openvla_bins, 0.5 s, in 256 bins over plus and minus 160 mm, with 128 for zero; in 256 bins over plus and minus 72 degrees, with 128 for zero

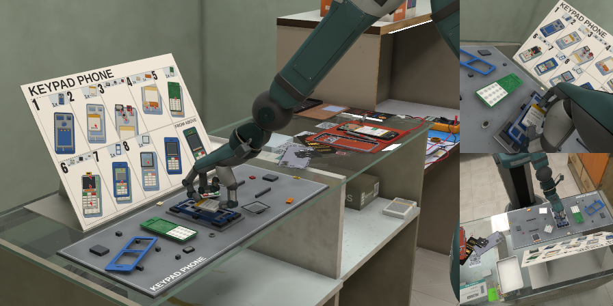R -39 106 1217, -6 97 23, -84 -17 51, 27, tips 17 18 107, 16 77 108, 6 44 65. Camera 534, -1 -94 -33

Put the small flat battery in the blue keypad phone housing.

129 138 131 127 130 129 35 128 128 128 128 128 128 128 128 128
